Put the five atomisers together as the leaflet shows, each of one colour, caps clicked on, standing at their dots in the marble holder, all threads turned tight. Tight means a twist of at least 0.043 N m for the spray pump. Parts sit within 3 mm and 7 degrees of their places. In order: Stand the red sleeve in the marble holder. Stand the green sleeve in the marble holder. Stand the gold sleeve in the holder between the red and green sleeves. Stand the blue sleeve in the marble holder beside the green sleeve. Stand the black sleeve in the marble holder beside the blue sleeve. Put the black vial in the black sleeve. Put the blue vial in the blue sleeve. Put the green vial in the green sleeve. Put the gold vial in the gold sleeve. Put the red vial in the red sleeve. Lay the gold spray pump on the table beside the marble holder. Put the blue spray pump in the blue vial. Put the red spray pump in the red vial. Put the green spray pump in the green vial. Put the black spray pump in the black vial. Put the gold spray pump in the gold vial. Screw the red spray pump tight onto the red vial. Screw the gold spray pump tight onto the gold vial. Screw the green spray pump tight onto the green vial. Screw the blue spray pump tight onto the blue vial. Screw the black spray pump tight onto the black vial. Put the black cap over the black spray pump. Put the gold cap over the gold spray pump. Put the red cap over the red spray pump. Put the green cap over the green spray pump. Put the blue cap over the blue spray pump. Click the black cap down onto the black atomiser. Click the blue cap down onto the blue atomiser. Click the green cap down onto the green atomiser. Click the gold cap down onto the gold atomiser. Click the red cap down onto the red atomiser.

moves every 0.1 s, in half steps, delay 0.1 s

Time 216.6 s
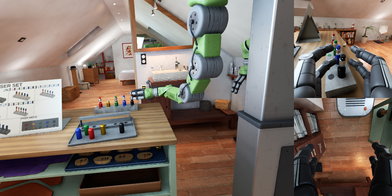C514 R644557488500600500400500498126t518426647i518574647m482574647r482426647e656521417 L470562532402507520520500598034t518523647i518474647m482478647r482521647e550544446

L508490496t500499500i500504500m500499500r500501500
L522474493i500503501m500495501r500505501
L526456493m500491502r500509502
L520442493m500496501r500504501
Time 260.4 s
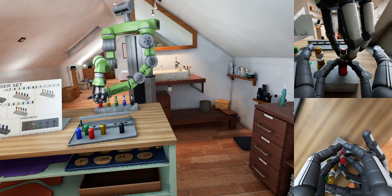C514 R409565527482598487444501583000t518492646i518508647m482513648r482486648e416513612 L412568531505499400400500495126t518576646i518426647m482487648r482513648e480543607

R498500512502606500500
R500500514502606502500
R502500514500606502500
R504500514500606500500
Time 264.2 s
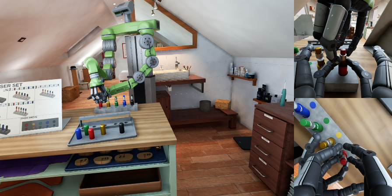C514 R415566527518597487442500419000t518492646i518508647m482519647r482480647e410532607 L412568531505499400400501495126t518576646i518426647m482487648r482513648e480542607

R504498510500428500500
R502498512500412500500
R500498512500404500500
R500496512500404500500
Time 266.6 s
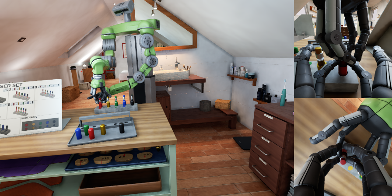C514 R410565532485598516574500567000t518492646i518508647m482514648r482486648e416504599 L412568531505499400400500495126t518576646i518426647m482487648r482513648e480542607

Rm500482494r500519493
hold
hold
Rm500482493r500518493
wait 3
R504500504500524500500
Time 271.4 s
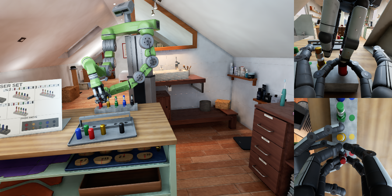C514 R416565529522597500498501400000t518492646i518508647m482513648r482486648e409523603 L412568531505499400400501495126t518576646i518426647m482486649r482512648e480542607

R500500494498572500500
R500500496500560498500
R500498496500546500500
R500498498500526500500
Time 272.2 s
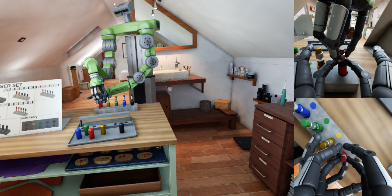C514 R415565526518597487440501420000t518492646i518508647m482513648r482487648e410530607 L412567530505499400400501495126t518576646i518426647m482484649r482510647e481543607

Rm500513499r500487499
Rm500509500r500490500
Rm500500499r500499499
Rm500496499r500504499
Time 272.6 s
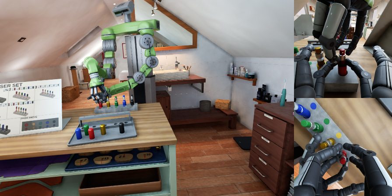C514 R416565526518597487440501420000t518492646i518508647m482525648r482475647e410530607 L412568531505499400400500495126t518576646i518426647m482486649r482511648e480543607

Rm500495499
hold
Rr500502500
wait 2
Lm500491500r500513500
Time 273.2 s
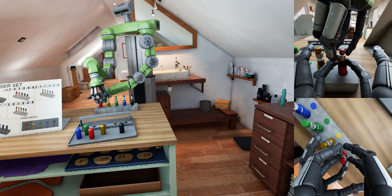C514 R416565526518597487440500420000t518492646i518508647m482520647r482480647e410530607 L412568531505499400400500495126t518576646i518426647m482486649r482511648e480543607

Lm500487500r500511499
Lr500510498
Lm500493500r500507500
Lm500501499r500502500
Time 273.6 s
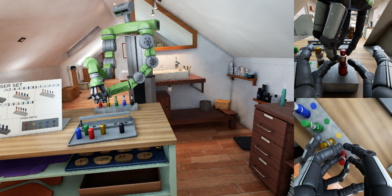C514 R416565526518597487440500420000t518492646i518508647m482520647r482480647e410530607 L412568531505499400400501495126t518576646i518426647m482475649r482521646e480543607

Lm500504499r500500501
Lm500504499r500498500
Lm500503499
hold
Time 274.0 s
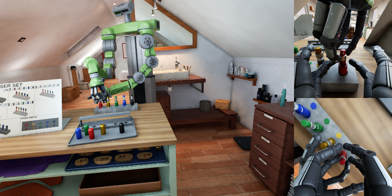C514 R416565526518597487440500420000t518492646i518508647m482520647r482480647e410530607 L412568531505499400400501495126t518576646i518426647m482478647r482522647e480543607

hold
R502496504498476500500 L500498508500500502500
R504492508498448502500 L500498516502500502500
R504488510500422502500 L501500522
R504484512500404500500 L501500526
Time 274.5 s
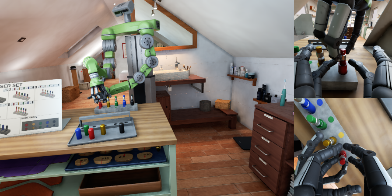C514 R416565527520597490456499410000t518492646i518508647m482520647r482480647e410528606 L412568532505500400400500495126t518576646i518426647m482479647r482521647e481543607

R500482514500394500500 L503498526
R498484514500392500500 L507498524
R496482512500392500500 L517498520
R496482512500392502500 L524500513
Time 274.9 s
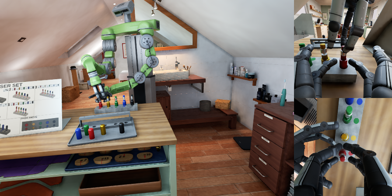C514 R416562530522597506530499405000t518492646i518508647m482520647r482480647e409518601 L413568537505500400400500495126t518576646i518426647m482479647r482521647e482543608

R496484512500392502500e511428480 L526498507e512504502
R496486512500392500500 L526498503
R496488508500394500500 L526498503
R498492506500394502500e522470491 L528500503e514504502
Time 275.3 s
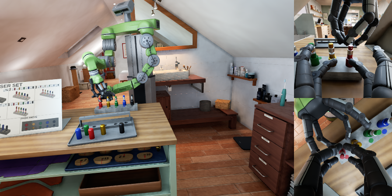C514 R415558532510598519590499457000t518492646i518508647m482520647r482480647e412503597 L418567539505500400400500495126t518576646i518426647m482479647r482521647e487543609

R500492504500392502500e524490497 L528498501e526504501
R504494502500392502500e524504505 L526500499e526504501
R506498500500392500500e514508504 L520500491e518500502
R506498498500394500500 L514498482
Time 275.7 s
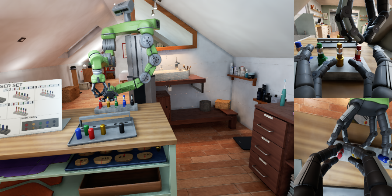C514 R414557533490598519590500544000t518492646i518508647m482520647r482480647e418501598 L424568538505500400400500495126t518576646i518426647m482479647r482521647e494544610

R508500496500394502500 L507500478
R508500494500394502500 L503498478
R510498494500392500500e509520530 L501498480
R512498494500394500500e505528532 L500498486
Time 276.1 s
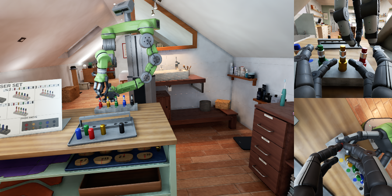C514 R415557531479597508539501592000t518492646i518508647m482520647r482480647e420501602 L426568534505500400400500495126t518576646i518426647m482479647r482521647e494544609

R516500492500392500500 L500498494e498498498
R518498492500394500500 Le498494500
R520500493500394500500
R522500495500394500500
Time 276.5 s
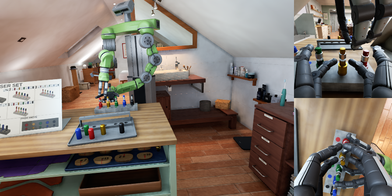C514 R418557528480597491460500592000t518492646i518508647m482520647r482480647e421505610 L426568532505500400400500495126t518576646i518426647m482479647r482521647e494544609

R522502495500392500500
R522504497498394500500
R522508499498394500500
R520512501500392500500e488514506
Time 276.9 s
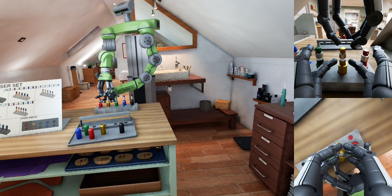C514 R424558526494597478403500525000t518492646i518508647m482520647r482480647e419507617 L426568532505500400400500495126t518576646i518426647m482479647r482521647e494544609

R516514504500394500500e488512498 Le500500500
R512512506500398500500
R508510506500412500500
R506510506500434500500
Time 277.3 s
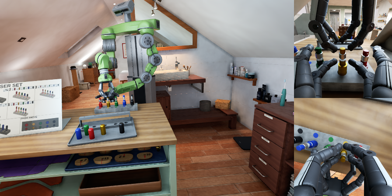C514 R428560527509597479410500457000t518492646i518508647m482520647r482480647e417508616 L426567532505500400400500495126t518576646i518426647m482479647r482521647e494544609

R504502504500464500500
R502498504500488500500
R500500504
hold
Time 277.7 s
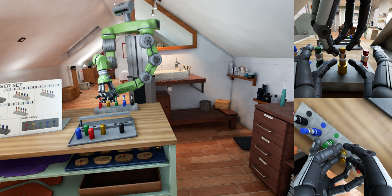C514 R429562527515597483427500431000t518492646i518508647m482520647r482480647e416507615 L426568532505500400400500495126t518576646i518426647m482479647r482521647e494544609

hold
hold
Lm500515498r500485498
hold
Lm500515498r500485498
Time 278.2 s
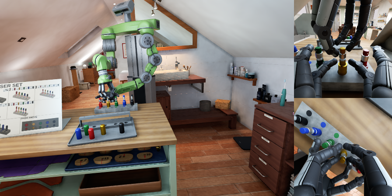C514 R429562527515597483427500432000t518492646i518508647m482520647r482480647e416507615 L426568532505500400400500495126t518576646i518426647m482481647r482519647e494544609

Lm500514497r500486497
Lm500517494r500483495
hold
Lm500517493
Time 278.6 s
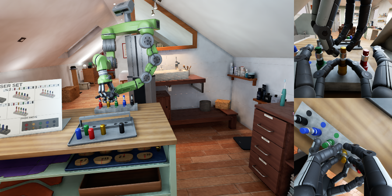C514 R429562527515597483427500432000t518492646i518508647m482520647r482480647e416507615 L426568532505500400400500495126t518576646i518426647m482487648r482513648e494544609

hold
Lr500484493
hold
hold
R500508500
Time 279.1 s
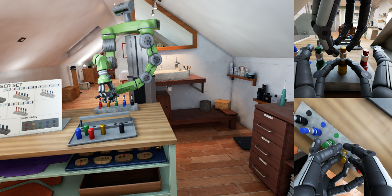C514 R429562527515597483427500432000t518492646i518508647m482520647r482480647e416507615 L426568532505500400400500495126t518576646i518426647m482487648r482512648e494544609

R498516498
hold
hold
hold
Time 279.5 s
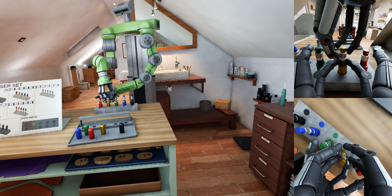C514 R428564527515597484427500432000t518492646i518508647m482520647r482480647e416508614 L426568532505500400400500495126t518576646i518426647m482487648r482512648e494544609

hold
R500500502m500485498r500515498
hold
Rm500487498
Rm500483495r500517495
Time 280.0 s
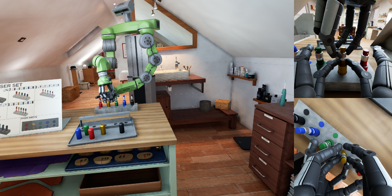C514 R428564527515597483427500432000t518492646i518508647m482514647r482486647e416508614 L426568532505500400400500495126t518576646i518426647m482487648r482512648e494544609

Rm500482494r500518493
hold
hold
Rr500518493
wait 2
R498500500500524500500
R496500500500552500500
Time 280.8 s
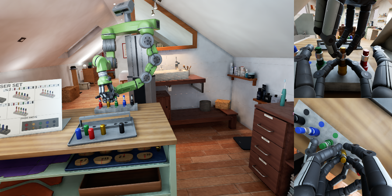C514 R428564527515597483425500433000t518492646i518508647m482513648r482486648e416508615 L426568532505500400400500495126t518576646i518426647m482487648r482512648e494544609

R494500500500576500500
R492500498498596500500
R490502498498604500500
R488502500500606500500
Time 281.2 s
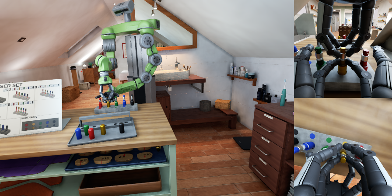C514 R426564526502597477401500489000t518492646i518508647m482513648r482486648e418512617 L426568532505500400400500495126t518576646i518426647m482487648r482512648e494544609

R488504504500606500500
R488504506500606500500
R488504508500606500500
R490504510500606500500
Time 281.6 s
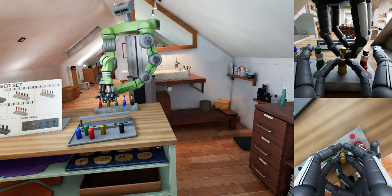C514 R424564527488597481417500555000t518492646i518508647m482513648r482486648e421512614 L426568532505500400400500495126t518576646i518426647m482487648r482513648e494544609

R492504510500606502500
R494502512500606502500e509486466
R496502514500606500500e505482466
R498502516500606500500
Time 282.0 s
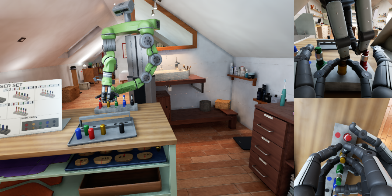C514 R422564529478597495481500598000t518492646i518508647m482513648r482486648e423511608 L426568532505500400400500495126t518576646i518426647m482488648r482513648e494544609

R500502514500606500500
R502502514502606500500
R504502514502606500500
R506502512500606500500
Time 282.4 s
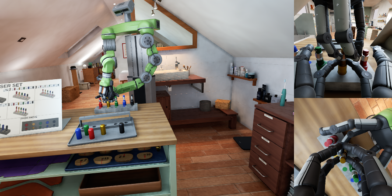C514 R423565532483598514565500576000t518492646i518508647m482513648r482486648e422508599 L426568532505500400400500495126t518576646i518426647m482488648r482513648e494544609

R508502510500606500500
R510502508502608498500e484504484
R510502506502606498500e482502494
R510502504500606498500e482506502
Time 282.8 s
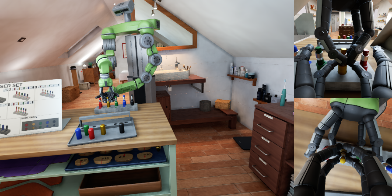C514 R426565534498598522600500507000t518492646i518508647m482513648r482486648e419510597 L426568532505500400400500495126t518576646i518426647m482488648r482513648e494544609

R512502502500606498500e482520508 Le498498500
R512502500500606498500
R510502498502606498500
R508502494502606498500
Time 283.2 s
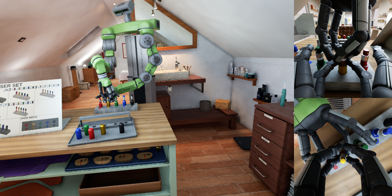C514 R428565533514598516574500433000t518492646i518508647m482513648r482486648e416517599 L426568532505500400400500495126t518576646i518426647m482487648r482513648e494544609

R506502492500606498500
R506502492500606498500
R504502492500606498500
R502500492500602498500
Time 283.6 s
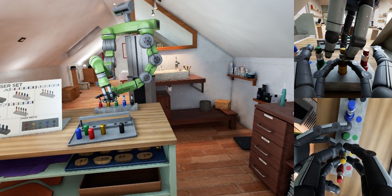C514 R429565530522598503514500401000t518492646i518508647m482513648r482487648e415525603 L426568532505500400400500495126t518576646i518426647m482487648r482512648e494544609

R500500494500586498500
R500502496500564498500
R500502498500536500500
hold
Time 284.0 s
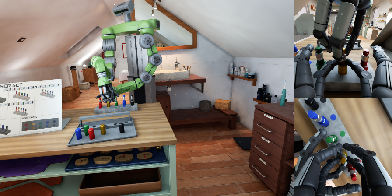C514 R429565528520597489452500412000t518492646i518508647m482513648r482487648e415532607 L426568532505500400400500495126t518576646i518426647m482487648r482512648e494544609

hold
Rm500504500r500496500
Rm500511500r500489500
Rm500513499r500487499
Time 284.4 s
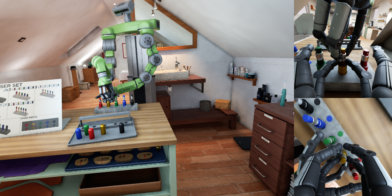C514 R429565528519598488447500415000t518492646i518508647m482515648r482485648e416532607 L426568532505500400400500495126t518576646i518426647m482487648r482512648e494544609

Rm500512500r500489500
Rm500501499r500499499
Rm500496499r500504499
Rm500494499r500506499
